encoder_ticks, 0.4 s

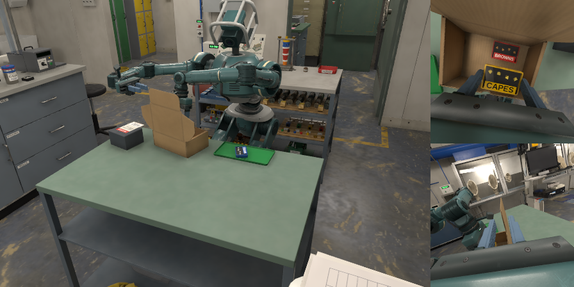R joints 92 43 -88 65 -2 67 97, 580 -121 277, 2 100 -1, 100 -2 -4, 28. L joints 109 11 -102 91 -83 80 -103, 476 -12 106, 22 1 -98, -3 -100 -2, 79. Torso joints 251. Base. Camera 1467 1010 706, -69 -56 -45, -62 78 -3
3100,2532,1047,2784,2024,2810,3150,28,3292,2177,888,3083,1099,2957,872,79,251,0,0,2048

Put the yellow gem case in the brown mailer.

3100,2532,1047,2785,2025,2809,3150,28,3217,2167,834,3093,1021,2889,909,70,251,0,0,2048
